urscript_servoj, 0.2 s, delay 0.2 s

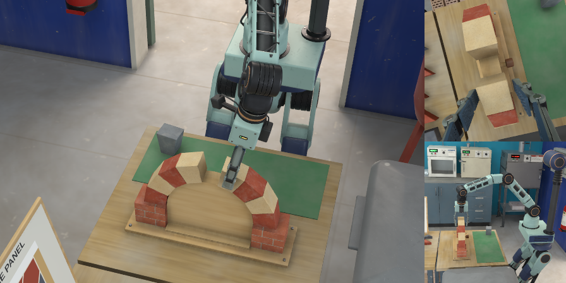R joints -5 38 9 71 -17 75 -74, 611 51 220, 0 -19 -98, -100 -1 0, 68. Torso joints 368. Base. Camera 1744 302 1372, -71 -19 -68, -27 96 1
servoj([-0.0875, 0.6644, 0.1508, 1.2338, -0.2887, 1.3010, -1.2884])
rq_move(129)
set_torso([0.368])
set_base([0.000, 0.000, 0.0000])

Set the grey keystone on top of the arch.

servoj([-0.0889, 0.6578, 0.1516, 1.2282, -0.2879, 1.3120, -1.2889])
